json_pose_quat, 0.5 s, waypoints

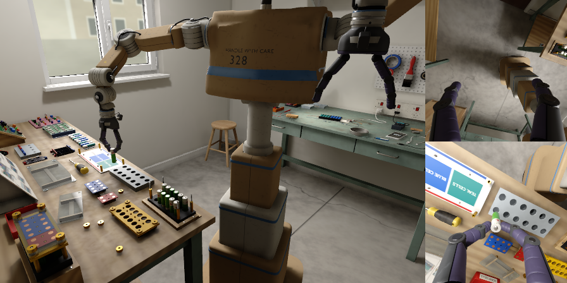R 256 -570 921, 1 0 -100, -9 100 0, 12, tips 0 -15 145, 0 14 146. L 362 302 1243, 0 0 -100, 0 -100 0, 126, tips 0 75 146, 0 -74 147. Base. Camera 1022 276 1371, -84 -40 -36, -43 90 0
{"right": {"position": [0.256, -0.570, 0.921], "rotation": [0.002, -0.044, 0.999, -0.002], "gripper": 0.012, "thumb": [0.000, -0.015, 0.145], "index": [0.000, 0.014, 0.146]}, "left": {"position": [0.362, 0.302, 1.243], "rotation": [0.000, -1.000, -0.001, 0.001], "gripper": 0.126, "thumb": [0.000, 0.075, 0.146], "index": [0.000, -0.074, 0.147]}, "base": [0.000, 0.000, 0.000]}

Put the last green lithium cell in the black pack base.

{"right": {"position": [0.286, -0.487, 0.973], "rotation": [0.000, -0.279, 0.960, 0.000], "gripper": 0.000, "thumb": [0.000, 0.000, 0.139], "index": [0.000, -0.008, 0.135]}, "left": {"position": [0.362, 0.303, 1.242]}}
